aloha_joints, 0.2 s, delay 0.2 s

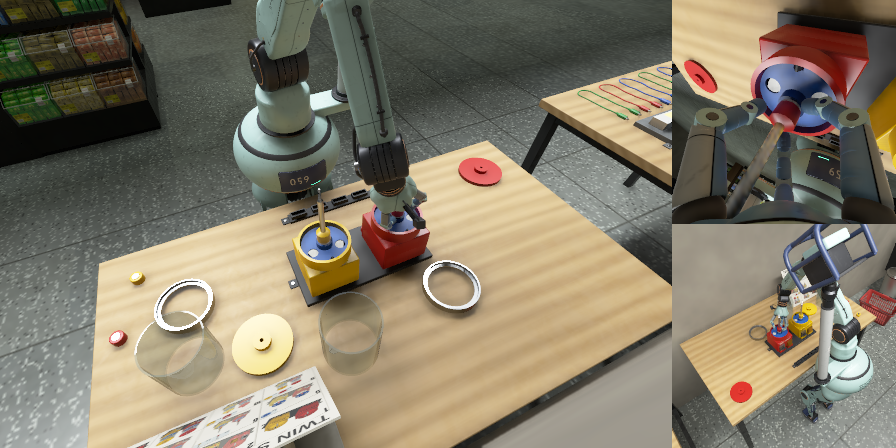R joints -6 28 115 32 49 95, 357 141 159, -28 38 -88, -45 -86 -24, 47, tips 0 -31 147, 27 15 147, -27 16 147. Torso joints 291. Base. Camera 793 -185 718, -61 24 -76, 39 92 -3
[-0.100, 0.492, 2.014, 0.555, 0.859, 1.658, 0.33, 0.000, -0.031, 0.147, 0.027, 0.015, 0.147, -0.027, 0.016, 0.147, 0.291, 0.000, 0.000, 0.000]

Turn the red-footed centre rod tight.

[-0.101, 0.502, 1.997, 0.545, 0.880, 1.646, 0.28, 0.000, -0.025, 0.147, 0.022, 0.012, 0.147, -0.022, 0.013, 0.147, 0.291, 0.000, 0.000, 0.000]
